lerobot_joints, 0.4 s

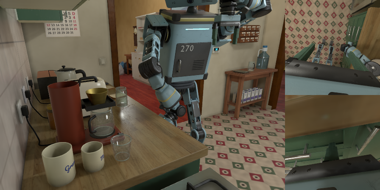R joints 73 26 -135 85 -138 98 -6, 323 -390 697, 16 -86 -48, -98 -20 4, 0. L joints 126 4 -91 82 -69 94 -102, 430 -45 1178, 0 0 -100, 0 -100 0, 110. Torso joints 491. Camera 1194 -714 1215, -91 29 -30, 31 95 -3
{"right_j1.pos": 72.9, "right_j2.pos": 26.1, "right_j3.pos": -135.3, "right_j4.pos": 85.5, "right_j5.pos": -137.8, "right_j6.pos": 97.7, "right_j7.pos": -6.4, "right_grip.pos": 0, "left_j1.pos": 125.7, "left_j2.pos": 4.3, "left_j3.pos": -91.1, "left_j4.pos": 81.6, "left_j5.pos": -68.6, "left_j6.pos": 93.6, "left_j7.pos": -102.3, "left_grip.pos": 100, "t1.pos": 490.9}

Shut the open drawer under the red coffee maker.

{"right_j1.pos": 72.1, "right_j2.pos": 21.0, "right_j3.pos": -132.5, "right_j4.pos": 87.3, "right_j5.pos": -134.2, "right_j6.pos": 104.5, "right_j7.pos": -4.1, "right_grip.pos": 23, "left_j1.pos": 125.6, "left_j2.pos": 4.2, "left_j3.pos": -91.2, "left_j4.pos": 81.4, "left_j5.pos": -68.6, "left_j6.pos": 93.6, "left_j7.pos": -102.3, "left_grip.pos": 100, "t1.pos": 491.0}
